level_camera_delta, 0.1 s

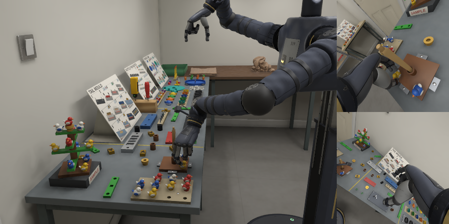R 127 91 1351, 0 100 -1, -100 0 1, 55, tips 15 -1 124, 16 94 125, 6 43 75, -10 40 67, -22 38 60. L 38 525 1003, 0 100 0, 63 0 77, 28, tips 14 -25 125, 23 -68 125, 6 -68 125, -10 -41 63, -22 -39 58. Base. Camera 1374, -1 31 95, 100 3 0

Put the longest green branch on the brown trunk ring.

R498533537497514500485t500511492i500486486m500500500r499500500l500500500 L511468484500509500501t500500500i501500501m500501500r500500502l500500501 B500500500
